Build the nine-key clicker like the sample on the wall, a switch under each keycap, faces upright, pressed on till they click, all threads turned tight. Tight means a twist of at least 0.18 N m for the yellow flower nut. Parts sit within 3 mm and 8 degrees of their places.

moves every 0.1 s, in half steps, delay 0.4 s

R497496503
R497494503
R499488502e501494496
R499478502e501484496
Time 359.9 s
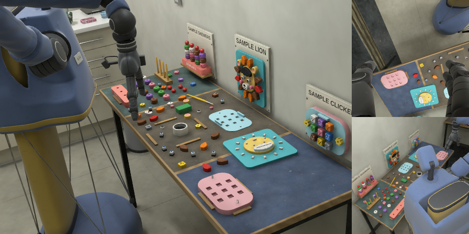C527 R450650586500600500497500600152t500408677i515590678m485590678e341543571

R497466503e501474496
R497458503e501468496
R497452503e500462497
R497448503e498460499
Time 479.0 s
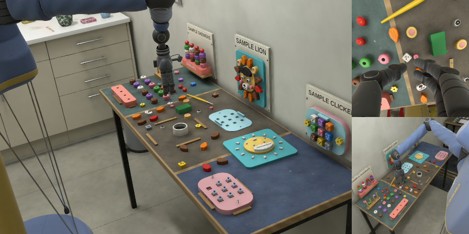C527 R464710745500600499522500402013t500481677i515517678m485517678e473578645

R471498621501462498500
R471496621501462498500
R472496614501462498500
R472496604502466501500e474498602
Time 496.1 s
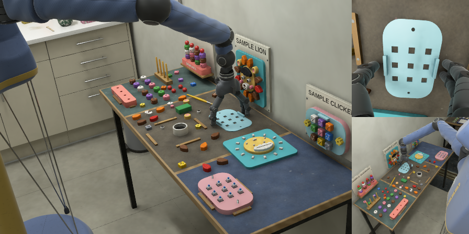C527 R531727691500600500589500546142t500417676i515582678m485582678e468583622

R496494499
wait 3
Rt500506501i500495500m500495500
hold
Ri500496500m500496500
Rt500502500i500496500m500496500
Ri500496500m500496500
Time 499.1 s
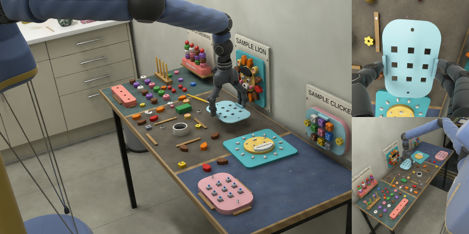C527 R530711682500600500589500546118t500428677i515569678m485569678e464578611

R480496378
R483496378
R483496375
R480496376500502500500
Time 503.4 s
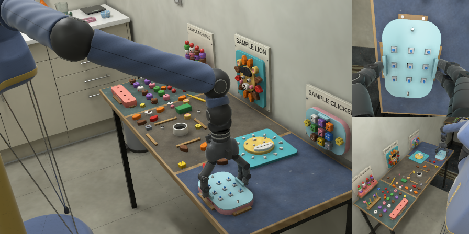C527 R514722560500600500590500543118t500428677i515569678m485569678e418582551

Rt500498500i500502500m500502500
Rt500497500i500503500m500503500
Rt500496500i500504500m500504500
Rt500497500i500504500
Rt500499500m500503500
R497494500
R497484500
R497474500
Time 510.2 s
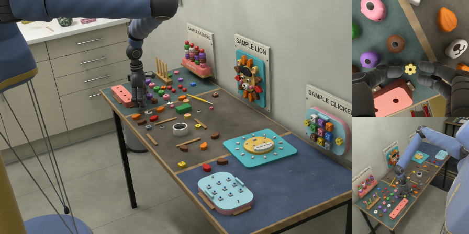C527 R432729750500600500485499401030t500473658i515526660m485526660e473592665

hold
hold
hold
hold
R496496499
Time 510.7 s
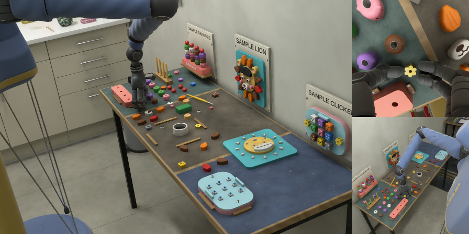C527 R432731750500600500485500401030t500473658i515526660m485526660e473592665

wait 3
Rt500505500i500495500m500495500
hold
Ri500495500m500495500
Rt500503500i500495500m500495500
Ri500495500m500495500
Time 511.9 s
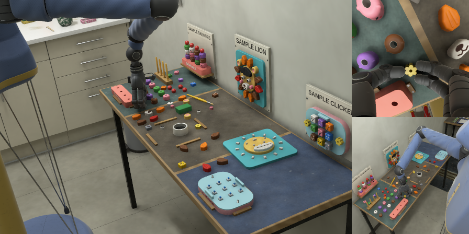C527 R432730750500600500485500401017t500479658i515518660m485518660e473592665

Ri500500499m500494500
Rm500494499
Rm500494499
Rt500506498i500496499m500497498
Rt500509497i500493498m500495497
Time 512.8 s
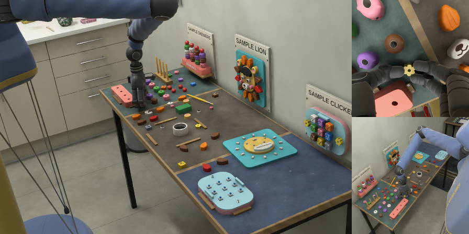C527 R432730750500600500485500401013t500477659i515515660m485511661e473592665

R497474500t500508497i500492496m500493496
R497458500t500507497i500493497m500495497
R501446493
R506438477
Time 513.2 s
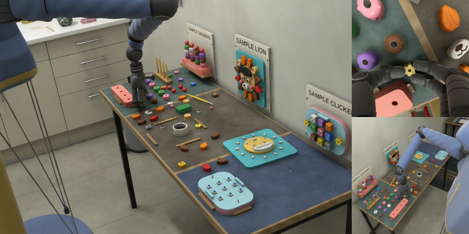C527 R432730750500600500485500401012t500479658i515515661m485512661e473592665

R519444448m500494496
R535460412t500508496i500492496e494468387
R544478392t500509495m500493495e485478367
R545490384t500507497i500493496m500495496e475492359
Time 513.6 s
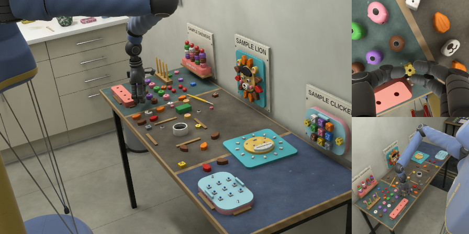C527 R432721748500600500485500401012t500479658i515514661m485512661e474586660

R544496386m500494496e468494368
R544498389e462494369
R545498387498502499500e454498370
R546498386e447500372
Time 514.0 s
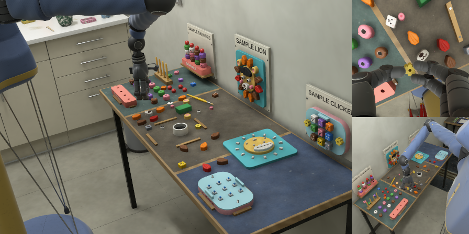C527 R440713732500600500485500401012t500479658i515514661m485512661e472581640

R545498387e443496379
R545498387
R545496387
R542496388t500508496
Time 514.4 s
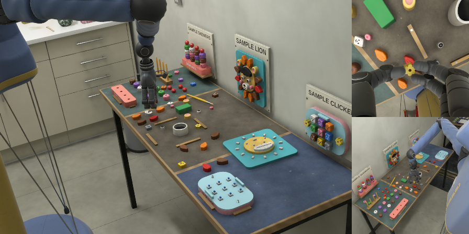C527 R450713706500600500485500401012t500479658i515514661m485512661e464580611

R545498387t500507497
R545498387
R545496387500502500500
R545498387t500508496
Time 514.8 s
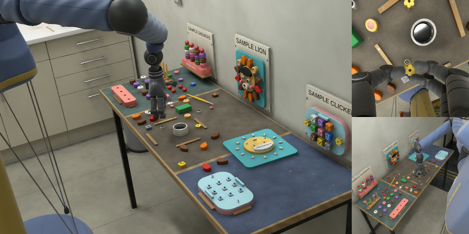C527 R461713681500600500485500401012t500479658i515514661m485512661e450580585

R546498386t500507497e436508443
R545496387
R547496388
R545498384
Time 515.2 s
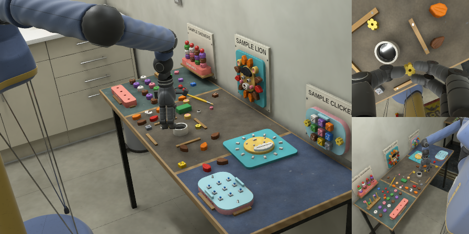C527 R472713652499600500484500401012t500479658i515514661m485512661e431580562

R545498387t500508496e460500470
R545496387e466502475
R545496387e470502480
R545496387497502497500t500507497e482504488
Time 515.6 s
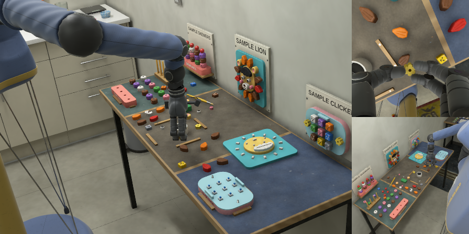C527 R483714627499600501484500401012t500479658i515514661m485512661e419581552

R545496387t500508496e488494493
R544498386t500509496i500492496m500493496e497498497
R546496386t500508496i500493496m500494496e503500503
R546496386t500509496i500492496m500493496e514500509
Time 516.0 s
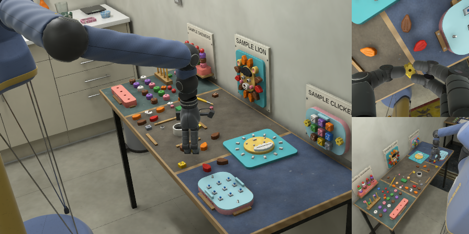C527 R494713602499600501483501401012t500479658i515514661m485512661e411581547

R545496387i500491495m500492495e524496515
R545496387e532494521
R545496390e540498527
R543496396e546504532
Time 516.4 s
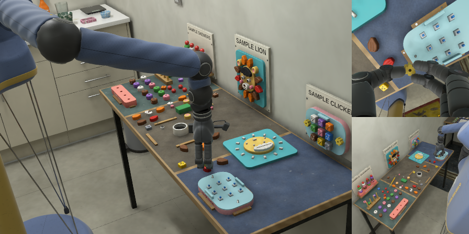C527 R503714579499600500483500401012t500479658i515514661m485512661e410581546

R534496417
R523498446
R510498472
R502496491t500508496i500492496m500493496
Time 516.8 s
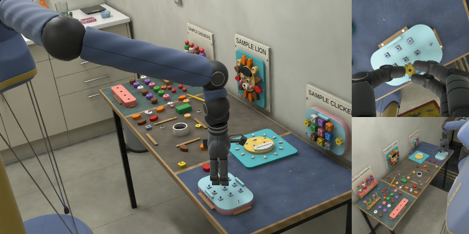C527 R514714554499600501483501402012t500479658i515514661m485512661e414580549

Rt500507497i500493497m500494497
hold
hold
Ri500493496
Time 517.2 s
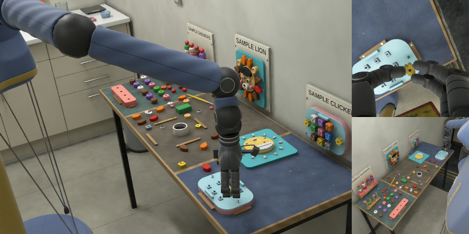C527 R519714540499600500483500402012t500479658i515514661m485512661e420580553

hold
R496496505
R496496505
hold
hold
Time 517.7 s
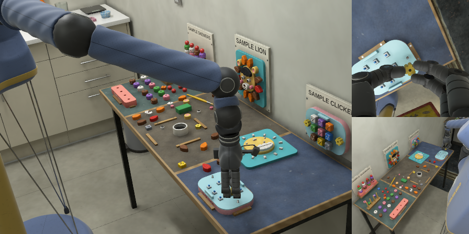C527 R520714540500600500483500402012t500479659i515514661m485512661e419580553

R506508502
R513522503e548496539
R512526504
R505526504m500494496
R502518501
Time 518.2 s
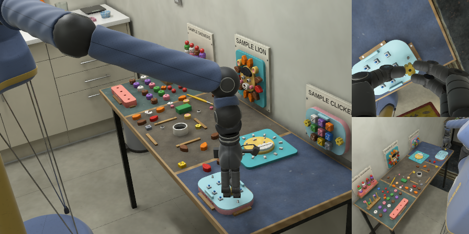C527 R520714541500600500483500402012t500479659i515514661m485512661e419580553

R497510500
R496506499
R494504501
R496504502
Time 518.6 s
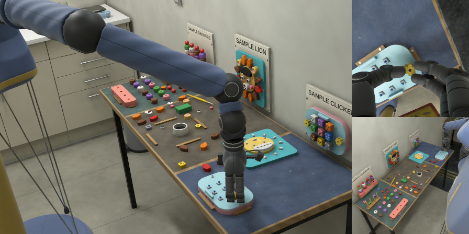C527 R523720541500600500483500402012t500479659i515514661m485512661e426580558

R496504502
hold
Rt500508496
Rt500509496i500492496m500493496
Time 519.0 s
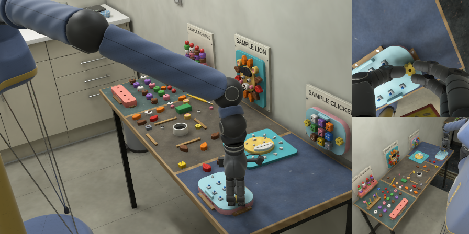C527 R523723541500600500483500402012t500479659i515514661m485512661e427580559

Rm500492496
R497500500500506500500
R497500500500540500500
R494500501500576500500
R493500502500592500500
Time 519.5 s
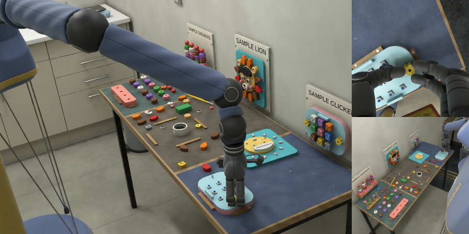C527 R523723541500600500483500402012t500479659i515514661m485512661e427580559

R496500502501594498500
R496500502501596498500
R495500503500596500500
R496500502500596500500
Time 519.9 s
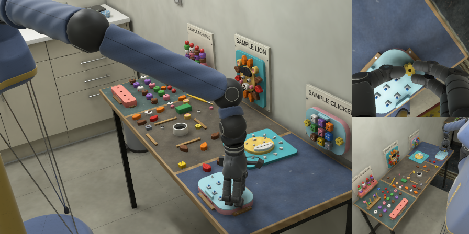C527 R522723541500600500447499415012t500479659i515514661m485512661e427580559

R497500503500596500500
R497500503500596500500
R497500503500596500500
R497500503500596500500e516510515
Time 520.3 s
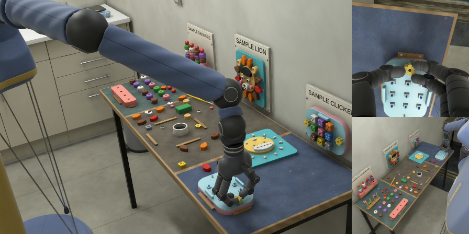C527 R522723542500600500407500463012t500479659i515514661m485512661e427580559

R499502502500596500500
R499502502500594500500
R497500500500596500500
R497500500498596499500e511508512
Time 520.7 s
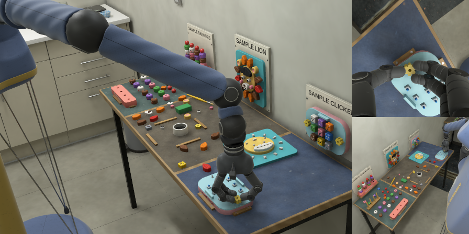C527 R522723542500600500406500533012t500479659i515514661m485512661e427580559

R497500500498596499500
R497500500500594500500
R497500500500594500500
R498500499500596500500t500510495e516512515
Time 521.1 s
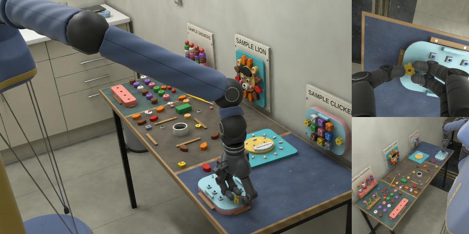C527 R523723542500600501451499587012t500479659i515514660m485512661e427581559

R498500499500596500500
R498500499500604500500
R497500497498600499500
R497500497498598499500
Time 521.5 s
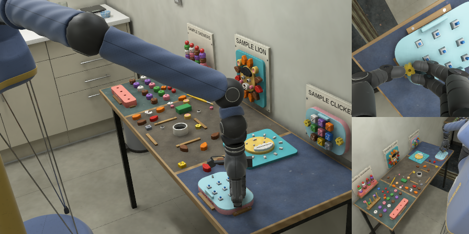C527 R523723542500600500521500598012t500479659i515514660m485512660e427582559

R497500497500596500500
R497500497500596500500e520506516
R497500497500600500500
R496500499500608500500
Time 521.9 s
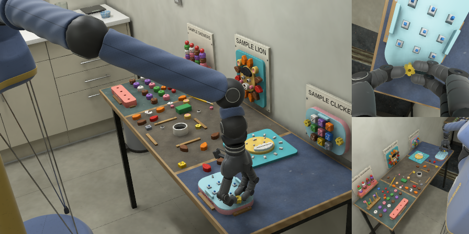C527 R523723542501600500586499552012t500479659i515514660m485512660e426585558

R494500498500604500500
R494500498500598500500e514506511
R494500498500598500500
R494500501500590500500
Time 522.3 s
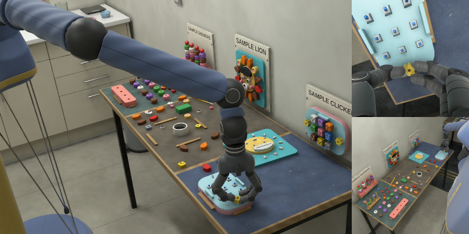C527 R523723542500600500600500492012t500478659i515514660m485512660e426586558

R494500501500556500500
R494500501500520500500
hold
hold
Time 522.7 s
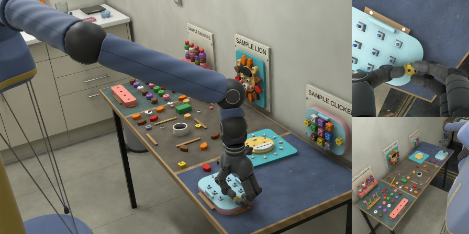C527 R523723541500600500567500425012t500478659i515513660m485511660e425588557

Rt500505498i500496498m500496498
Rt500501500i500499500m500499500
Rt500498500i500502500m500502500
Rt500497500i500503500m500503500
Rt500496500i500505500m500505500
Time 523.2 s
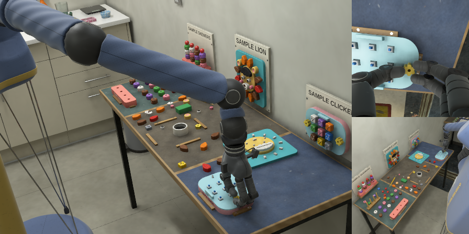C527 R523724541500600500546500411012t500478659i515513660m485511660e425589557

Rt500495500i500509500m500512500
Rt500496500i500507500m500510500
Rt500498500m500506500
Rt500503500
Rt500505500
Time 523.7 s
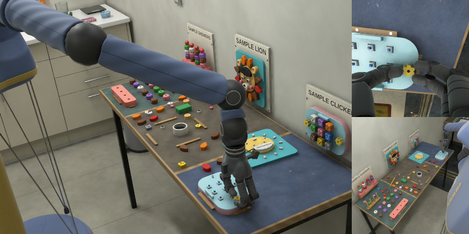C527 R523724541500600500546500411020t500473659i515517660m485515660e425589557

R495496503500478500500t500504500
R493496505500438500500
R491494505500412500500
R489496504500404500500
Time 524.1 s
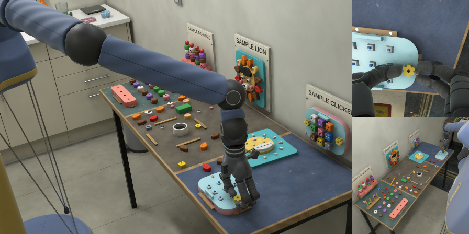C527 R523724541500600500546500411027t500474659i515523660m485523660e424589557

R492496504500402500500t500501500
R493496502500402500500e519492515
R496496502502404501500
R497494500502404501500
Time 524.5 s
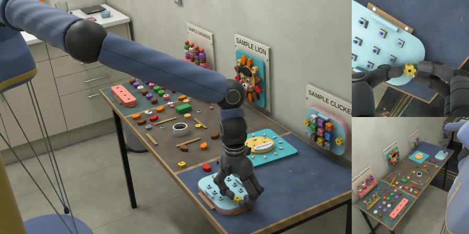C527 R523724541500600500588500452025t500475659i515523660m485523660e425586557

R497494500501402498500
R496496499501402498500
R493496499500404500500
R496496502500406500500
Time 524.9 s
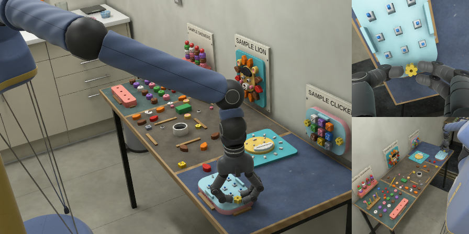C527 R523724541499600500597501524025t500475659i515523660m485523660e426584558

R497496500500408500500e520504519
R497496500500408500500
R499494502500400500500
R496496499500404500500
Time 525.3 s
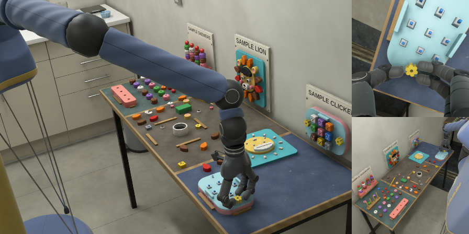C527 R523724541500600500562500578025t500475659i515523660m485523660e426583558

R496496502500406500500
R496494502500408500500
R497494503501406498500
R497496503501406498500
